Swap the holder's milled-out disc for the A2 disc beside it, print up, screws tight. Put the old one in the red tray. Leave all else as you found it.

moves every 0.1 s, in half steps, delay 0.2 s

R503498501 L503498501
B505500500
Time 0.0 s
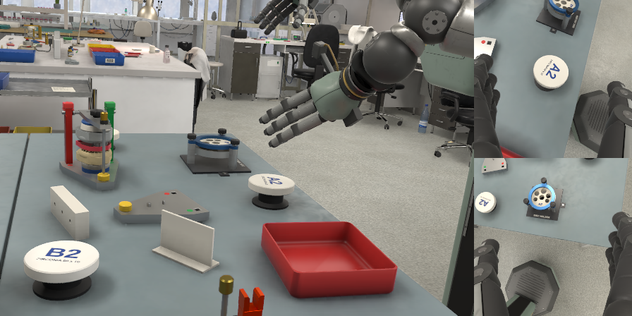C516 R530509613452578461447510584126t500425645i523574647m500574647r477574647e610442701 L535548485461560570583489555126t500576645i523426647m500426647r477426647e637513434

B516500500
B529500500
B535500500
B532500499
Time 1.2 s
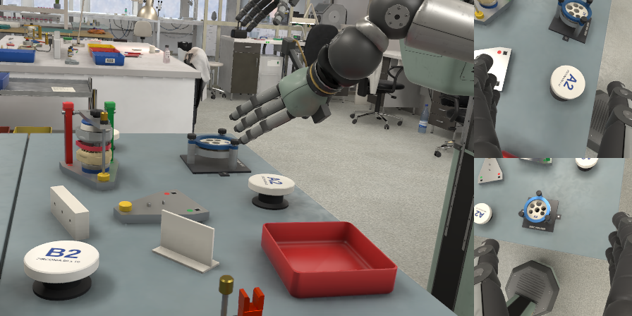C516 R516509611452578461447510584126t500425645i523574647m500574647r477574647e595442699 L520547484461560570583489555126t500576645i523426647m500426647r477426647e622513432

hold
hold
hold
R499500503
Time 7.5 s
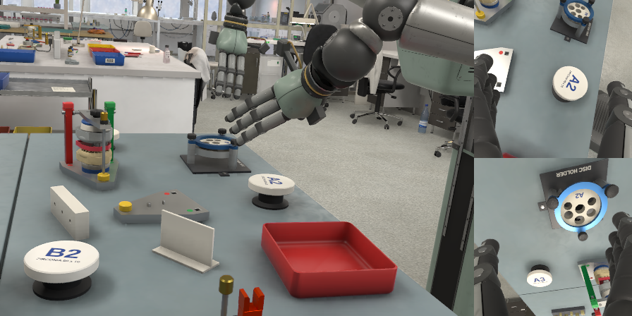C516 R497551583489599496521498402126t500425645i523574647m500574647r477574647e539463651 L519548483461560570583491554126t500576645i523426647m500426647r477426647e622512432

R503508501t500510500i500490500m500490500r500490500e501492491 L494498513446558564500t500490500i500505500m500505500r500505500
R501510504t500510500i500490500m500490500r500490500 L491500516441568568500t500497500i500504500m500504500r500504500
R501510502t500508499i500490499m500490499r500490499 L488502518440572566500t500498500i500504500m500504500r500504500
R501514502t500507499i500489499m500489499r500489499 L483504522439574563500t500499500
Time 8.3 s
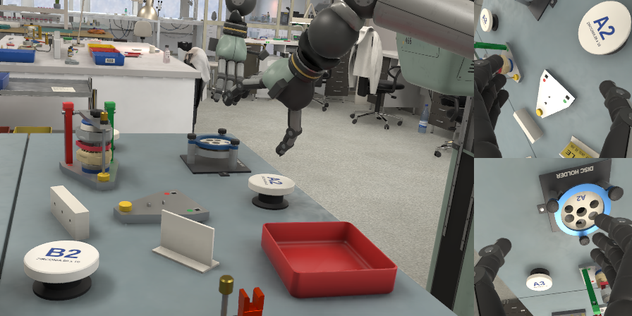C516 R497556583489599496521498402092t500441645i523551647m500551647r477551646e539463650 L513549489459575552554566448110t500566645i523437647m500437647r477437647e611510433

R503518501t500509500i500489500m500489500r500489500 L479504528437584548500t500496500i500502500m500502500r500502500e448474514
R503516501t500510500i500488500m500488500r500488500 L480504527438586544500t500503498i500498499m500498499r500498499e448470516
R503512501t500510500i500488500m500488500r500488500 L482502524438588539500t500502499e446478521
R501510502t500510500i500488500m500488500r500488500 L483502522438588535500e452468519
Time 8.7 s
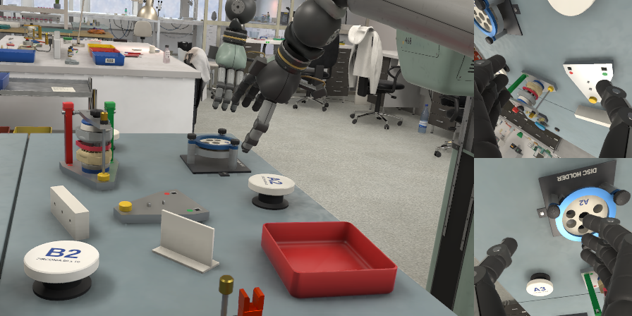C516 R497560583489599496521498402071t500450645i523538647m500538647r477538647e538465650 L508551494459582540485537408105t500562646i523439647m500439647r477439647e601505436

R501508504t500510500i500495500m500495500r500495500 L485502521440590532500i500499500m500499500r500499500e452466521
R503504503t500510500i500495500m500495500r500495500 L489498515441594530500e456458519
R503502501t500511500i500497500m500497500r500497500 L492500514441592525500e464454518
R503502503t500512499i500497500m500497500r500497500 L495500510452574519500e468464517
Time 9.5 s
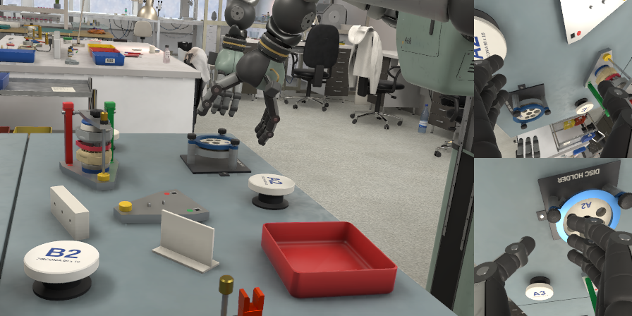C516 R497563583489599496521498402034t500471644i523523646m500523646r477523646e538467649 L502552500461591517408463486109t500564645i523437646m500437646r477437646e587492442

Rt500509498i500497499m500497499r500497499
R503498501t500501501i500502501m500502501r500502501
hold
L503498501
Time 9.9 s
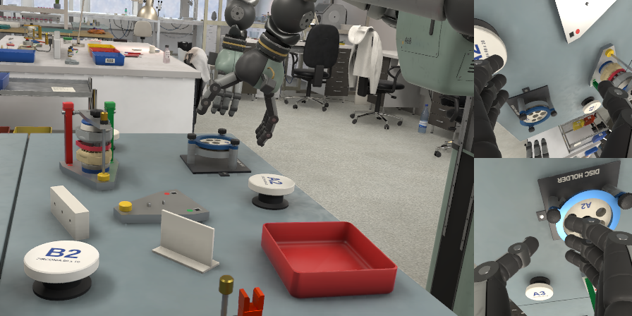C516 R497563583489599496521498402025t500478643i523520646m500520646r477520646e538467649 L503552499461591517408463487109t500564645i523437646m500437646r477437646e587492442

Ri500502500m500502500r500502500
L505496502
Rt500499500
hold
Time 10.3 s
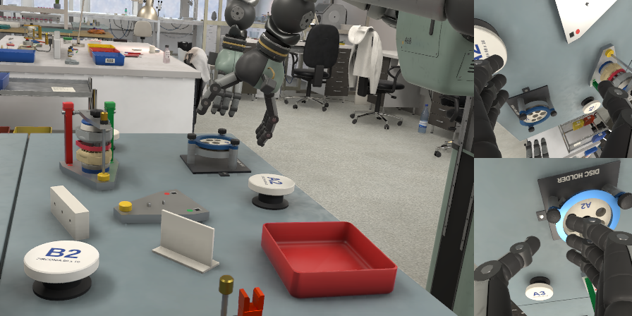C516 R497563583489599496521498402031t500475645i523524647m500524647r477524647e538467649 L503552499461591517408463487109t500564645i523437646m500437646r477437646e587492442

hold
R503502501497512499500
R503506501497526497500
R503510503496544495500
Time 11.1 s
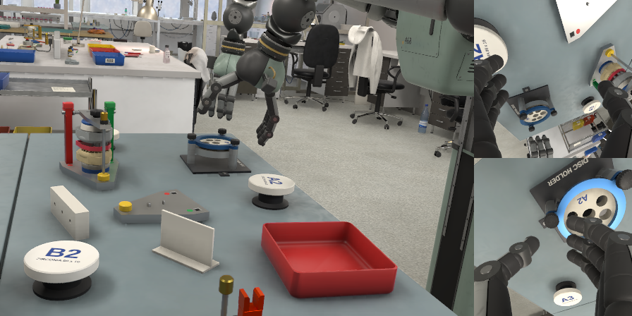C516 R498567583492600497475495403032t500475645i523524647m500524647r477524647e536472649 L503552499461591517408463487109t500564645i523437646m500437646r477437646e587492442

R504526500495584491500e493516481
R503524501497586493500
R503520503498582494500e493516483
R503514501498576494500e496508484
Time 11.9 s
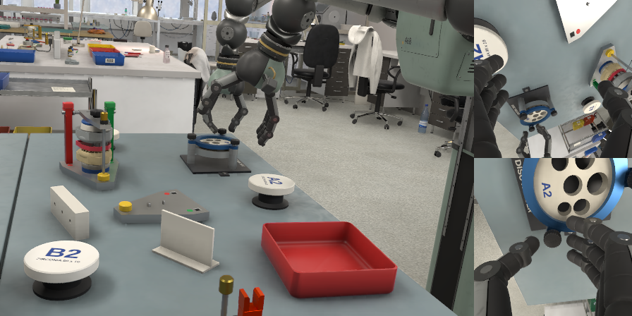C516 R499576582500600500402500482032t500475645i523524647m500524647r477524647e534478644 L503552499461591518408463487109t500564645i523437646m500437646r477437646e587492442

R503504501 L501498504
hold
hold
hold
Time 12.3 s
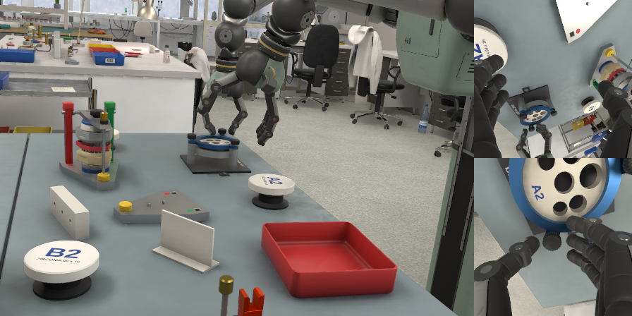C516 R498577582500600501401500490032t500475645i523524647m500524647r477524647e534480644 L503552500461591517408463487109t500564645i523437646m500437646r477437646e587492442

R503498503500498500500t500503500i500497500m500497500r500497500
R503498503500494500500t500507500i500493500m500493500r500493500
R504498500500488500500t500510500i500490500m500490500r500490500
R504498500500478500500t500504499i500498499m500498499r500498499
R503498501500454500500t500513495i500494498m500493498r500494498
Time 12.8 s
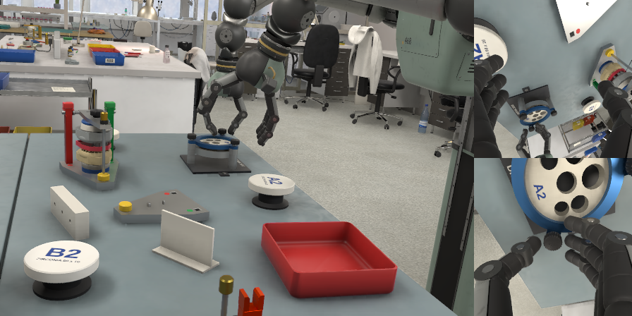C516 R499577582500600501401500485021t500480645i523518647m500518647r477518647e534479644 L503552500461591517408463487109t500564645i523437646m500437646r477437646e587492442

R503498501500430500500t500522489i500490496m500488495r500490496e502480489
R503498501500410500500t500528484i500485494m500483493r500485494
R500496500501398502500t500525486m500482493
R499496498501392502500t500524487i500492497m500479492r500492497
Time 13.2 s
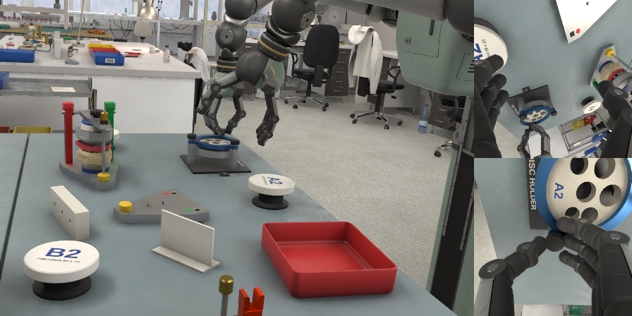C516 R499577583500600501419501441016t500486643i523509643m500519646r477509643e534476643 L503552500461591517408463487109t500564645i523437646m500437646r477437646e587492442

R499496496500392500500m500478492e504474483
R500494496500392500500t500523488i500498500m500477492r500498500
R502494493500390500500e506470476
R504494494500390500500t500522489i500500501r500500501e503482480
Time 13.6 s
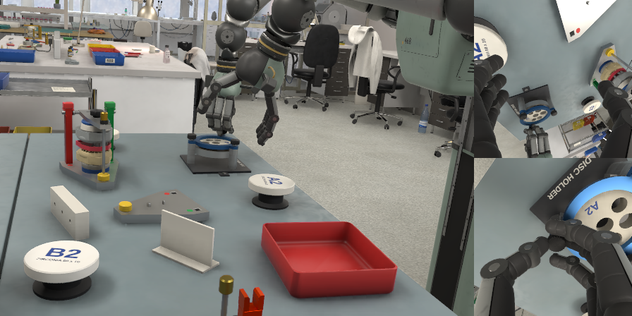C516 R499577583500600500487500401015t500487642i523501640m500520646r477501640e535470641 L503552500461591517408463487109t500564645i523437646m500437646r477437646e587492442

R506496493501390502500t500521489i500501501m500478492r500501501
R506496493501390502500t500520490e498502490
R509496495503390501500t500519491i500502501m500480493r500502501e496508491
R509496495502390499500t500518491e499504492
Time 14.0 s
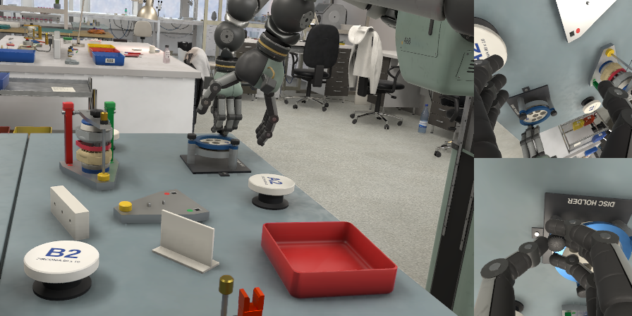C516 R498577583500600500564500423015t500486643i523501641m500519647r477501641e536467639 L503552500461591517408463487109t500564645i523437646m500437646r477437646e587492442

R509496496502390499500t500517492i500503501m500482494r500503501e499504492
R510496498500392500500t500517492e499500492
R510498498501392502500i500502501m500483494r500502501e498504494
R511498500501390502500t500517493e498504494
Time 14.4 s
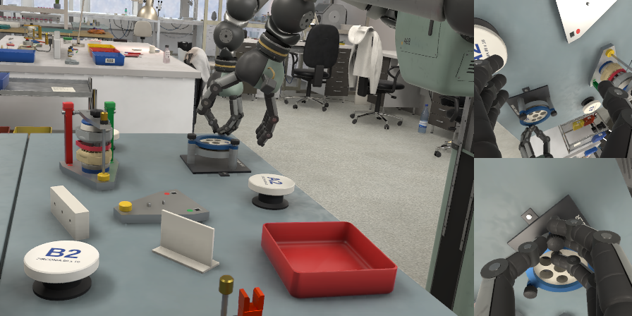C516 R498577583500600500600500494016t500485644i523504642m500519647r477504642e536467638 L503552499461591517408463487109t500564645i523437646m500437646r477437646e587492442

R509498501502392499500e498506494
R510498503502392499500e498506494
R508498503501392502500t500516493m500484495e500498496
R508498503501390502500i500501501m500485495r500501501e499502498
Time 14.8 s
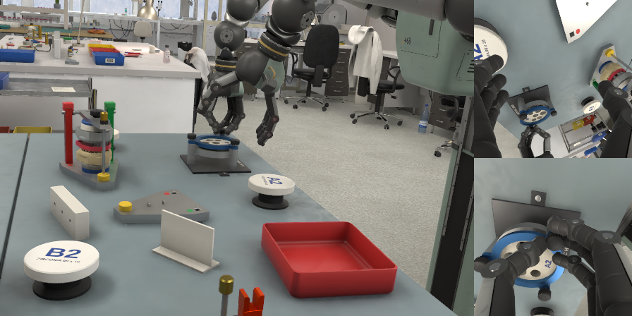C516 R498577582500600501573499569016t500485644i523505643m500518647r477505643e536467638 L503552499461591518408463487109t500564645i523437646m500437646r477437646e587492442

R508498503502390499500t500515493i500502501r500502501e499504496
R506498504502392499500t500514494e499504496
R504498505501392502500t500513494m500485495e499502498
R504498505501392502500i500501500r500501500e499502498
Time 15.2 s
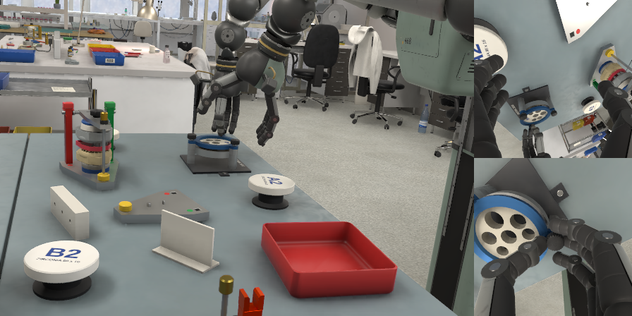C516 R499577582500600501499499600016t500485644i523506643m500519647r477506643e536467638 L503552499461591518408463487109t500564645i523437646m500437646r477437646e587492442

R504498505500392500500t500512495m500486495
R502498506500392500500
R501498504501398502500t500514494i500499500m500484494r500499500
R501498504501438502500
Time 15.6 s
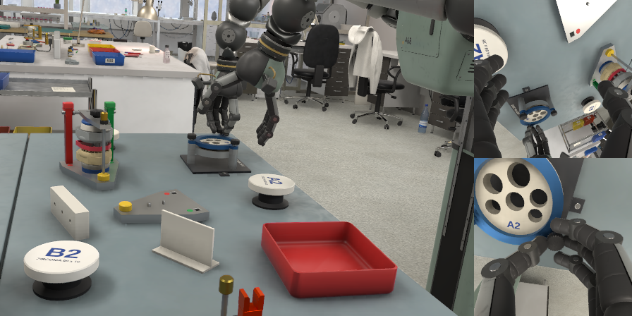C516 R499577582500600500426500567016t500485644i523507643m500519647r477507643e537464637 L503552500461591518408463487109t500564645i523437646m500437646r477437646e587492442

R501498502500478500500
hold
R501498502500500500500
Rt500510496m500487496
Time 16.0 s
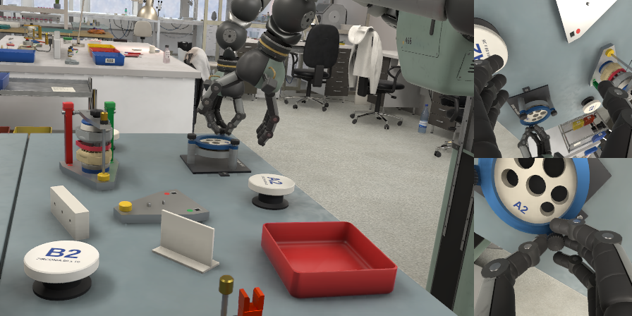C516 R499577582500600500410500544016t500486644i523506643m500519647r477506643e537462635 L503552500461591518408463487109t500564645i523437646m500437646r477437646e587492442

R499498503500502500500t500503499m500496499
R499498503500506500500t500499500m500501500
R501500504500514500500i500501500r500501500
R501500504498524501500i500502500m500501500r500502500
R501500502498546501500t500500499m500501500
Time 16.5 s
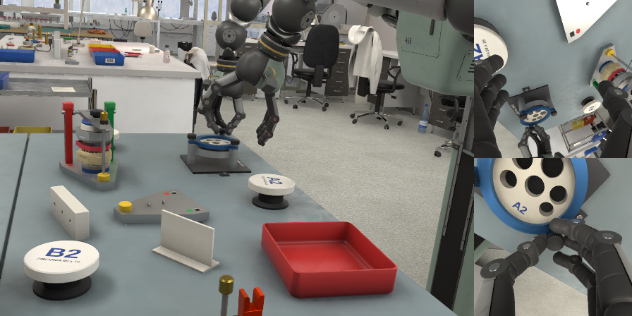C516 R499577582500600501413500549019t500483645i523506643m500520647r477506643e537463635 L503552500461591518408463487109t500564645i523437646m500437646r477437646e587492442

R501498502500568500500t500498499i500504500m500503499r500504500
R501498504500590500500t500493500i500511502m500506500r500511502
R501500502500604500500t500491500i500512502r500512502
R503500503497610499500t500493500i500511502m500502500r500511502
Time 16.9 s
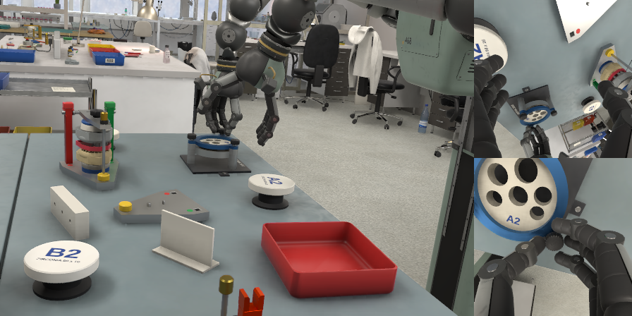C516 R499577582500600501446499584024t500481644i523510644m500523647r477510644e536466638 L503552499461591518408463487109t500564645i523437646m500437646r477437646e587492442

R503498503497610499500t500497501i500507502m500499500r500507502
R501498504500610500500m500498499
R501498502500612500500e494526502
R503500501498612501500t500501500i500501500r500501500
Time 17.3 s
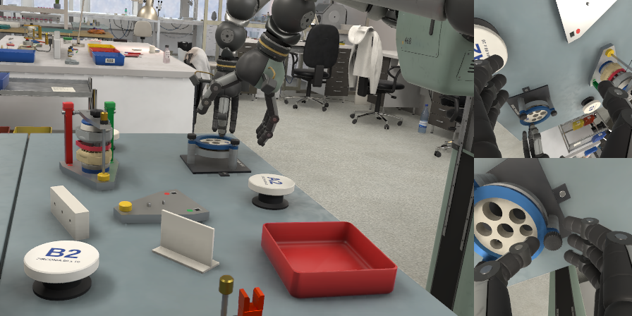C516 R499577583500600501525499597032t500475645i523521646m500524647r477521646e535473641 L503552500461591517408463487109t500564645i523437646m500437646r477437646e587492442

R503500501498610501500i500501500m500499500r500501500
R503500503497612499500e496520501
R501498504497612499500e499506496
R501498502500612500500e499502492
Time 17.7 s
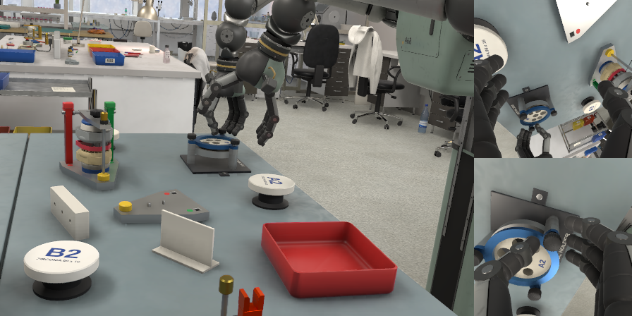C516 R499577582500600500593500537030t500475645i523522647m500523646r477522647e534478643 L503552500461591518408463487109t500564645i523437646m500437646r477437646e587492442

R503498501500612500500e499502492
R503498501497612499500e499504496
R503498501497612499500e499502498
R503498503498612501500e499504496
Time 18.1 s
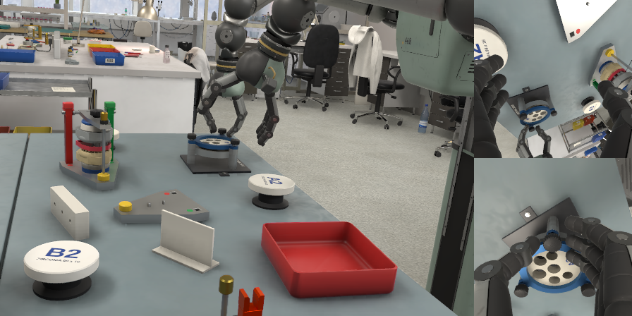C516 R499577582500600501594500465030t500475645i523522647m500523646r477522647e534478643 L503552499461591518408463487109t500564645i523437646m500437646r477437646e587492442

R503498503498612501500e499502498
R501498502497610499500e499506496
R501498502497610499500e499500492
R503500501499612498500e499502492
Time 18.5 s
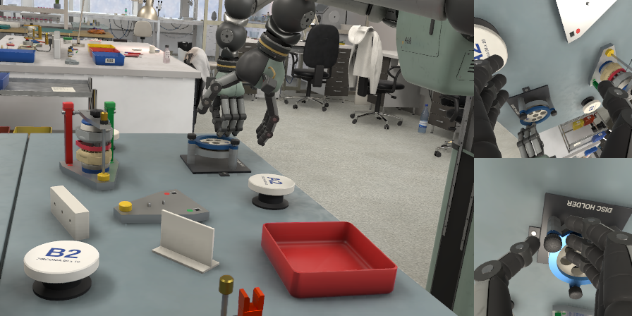C516 R499577582500600500536500407030t500475645i523522647m500523646r477522647e534478644 L503552500461591517408463487109t500564645i523437646m500437646r477437646e587492442

R503498501500610500500e499502492
R503498503498612501500e499504496
R503498503498612501500e499502498
R501498504497614499500e499504498
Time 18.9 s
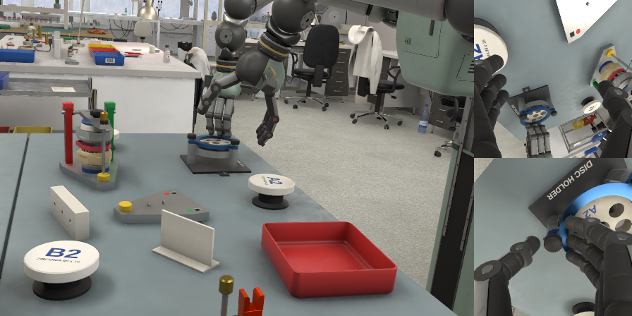C516 R499577582500600501455500410030t500475645i523522647m500523646r477522647e534478643 L503552499461591518408463487109t500564645i523437646m500437646r477437646e587492442

R501498502497610499500e499502498
R503498501498612501500
R503500501500604500500e497518499
R503500503500564500500
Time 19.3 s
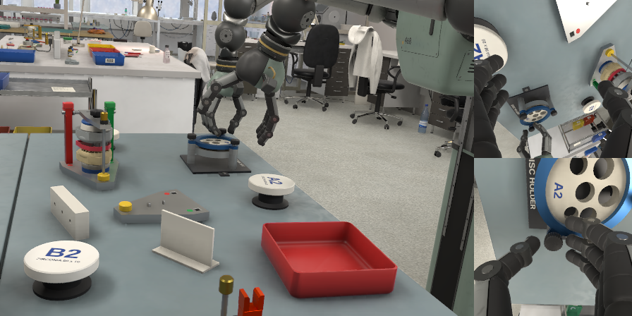C516 R499576582500600500403500474030t500475645i523522647m500523646r477522647e534479644 L503552500461591518408463487109t500564645i523437646m500437646r477437646e587492442

R503498501500524500500
hold
hold
R503498501498496501500t500502500i500498500m500499500r500498500
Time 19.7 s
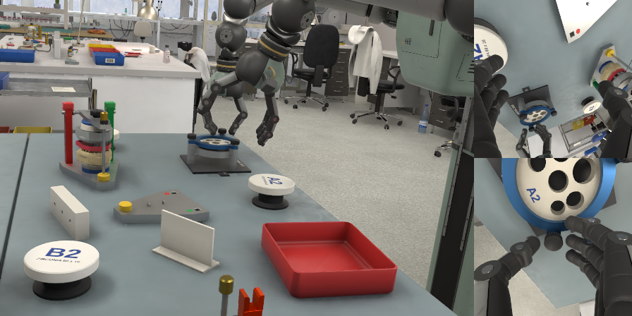C516 R499577582500600501400500503030t500475645i523522647m500523646r477522647e534481644 L503552500461591517408463487109t500564645i523437646m500437646r477437646e587492442

R503498501498494501500t500505500i500495500m500496500r500495500
R501498502500488500500t500505500
R501498504500478500500t500505500i500495500m500496500r500495500
R503498501500454500500t500505500i500495500m500496500r500495500
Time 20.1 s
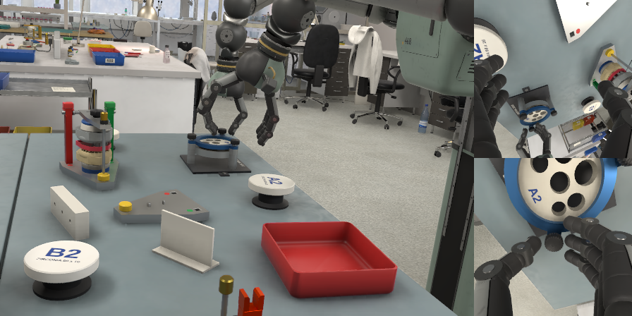C516 R499577582500600500400500496023t500479645i523518647m500520646r477518647e534480644 L503552500461591517408463487109t500564645i523437646m500437646r477437646e587492442

R503498501500430500500t500504500m500496500
R503498501501410502500t500504499i500499500m500499500r500499500e501478487
R503498501501392502500t500511495i500496498m500495498r500496498
R503496501500386500500t500517492i500493497m500491497r500493497
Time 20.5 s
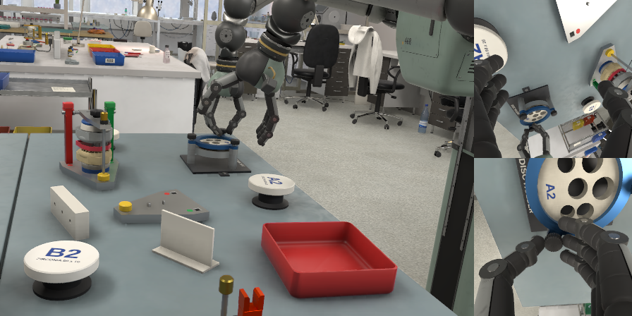C516 R499577582500600500412500452019t500482645i523515647m500518647r477515647e534477643 L503552500461591518408463487109t500564645i523437646m500437646r477437646e587492442

R503498501500386500500t500514494i500494498m500492497r500494498e504474481
R502496499501386502500t500513495i500496499m500491497r500496499
R501496497501386502500
R501496497501386502500t500511496e505472474
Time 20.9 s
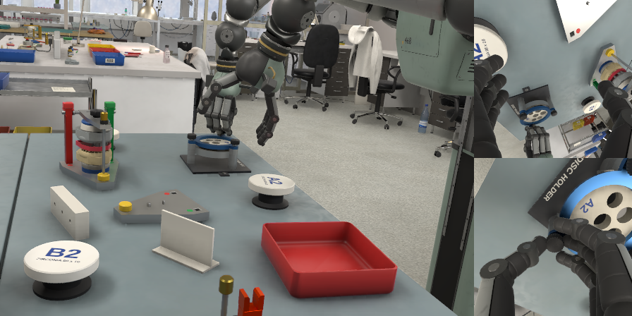C516 R499577583500600500479500402016t500485644i523509644m500519647r477509644e535471641 L503552500461591517408463487109t500564645i523437646m500437646r477437646e587492442

R503496497501388502500t500510496i500501500r500501500e502486484
R503496497501388502500t500509497m500491498
R503496497502386499500t500509497i500502501m500492498r500502501e498502490
R505496496502384499500t500508497m500493498e497508493
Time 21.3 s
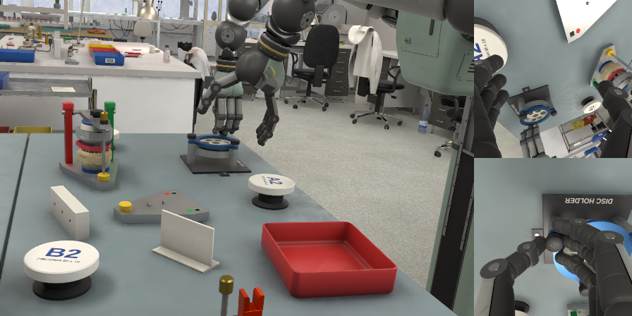C516 R498577583500600500559500419016t500484644i523509644m500518646r477509644e536467639 L503552500461591517408463487109t500564645i523437646m500437646r477437646e587492442

R506498498500386500500
R506498498501386502500t500508497i500501500m500494498r500501500e500500494
R506498498501386502500t500507497i500501500m500495498r500501500e497510497
R506498500500388500500t500506498e499504496
